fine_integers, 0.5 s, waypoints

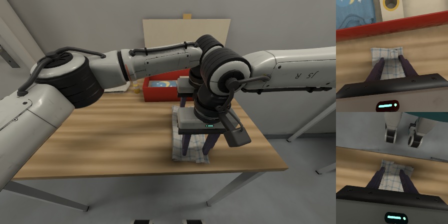R 332 -86 834, 0 1 -100, -3 100 1, 57. L 513 -94 836, 21 2 -98, 3 -100 -1, 57. Base. Head 0 43. Camera 152 0 1170, 73 0 -68, 0 -100 0
33224,-8636,83416,-431,31366,185,5666,51266,-9376,83601,-31095,-503,-3330,5662,0,0,0,-8,7493

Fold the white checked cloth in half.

33232,-9027,83207,-427,31413,190,4572,51275,-9683,83393,-31126,-529,-3266,4668,9,0,0,-6,7491
